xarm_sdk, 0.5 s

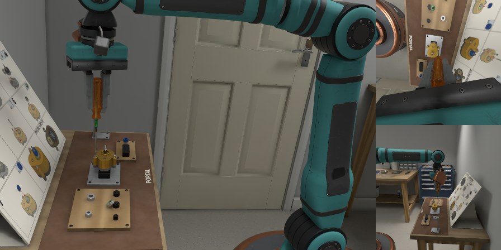R 689 17 180, 0 0 -100, 95 31 0, 19. Camera 691 760 433, -24 -90 -36, -97 22 11
arm.set_servo_cartesian([689.5, 17.1, 179.6, 180.0, 0.0, 107.8])
arm.set_gripper_position(148)

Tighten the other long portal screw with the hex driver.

arm.set_servo_cartesian([679.2, 16.3, 185.1, 179.8, 0.2, 167.3])
arm.set_gripper_position(3)
